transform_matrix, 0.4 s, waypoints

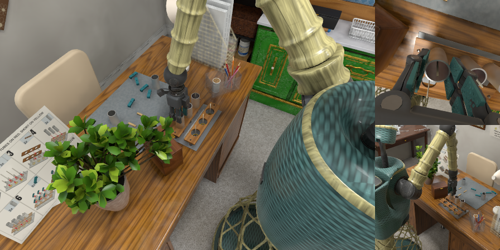R 562 -271 129, 0 0 -100, -21 -98 1, 38. Base. Camera 296 335 942, 21 -56 -80, -95 -32 -3
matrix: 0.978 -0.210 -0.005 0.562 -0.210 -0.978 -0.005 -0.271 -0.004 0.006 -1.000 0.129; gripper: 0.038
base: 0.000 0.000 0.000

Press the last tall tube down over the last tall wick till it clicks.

matrix: 0.978 -0.210 -0.003 0.561 -0.210 -0.978 -0.005 -0.271 -0.002 0.006 -1.000 0.118; gripper: 0.000
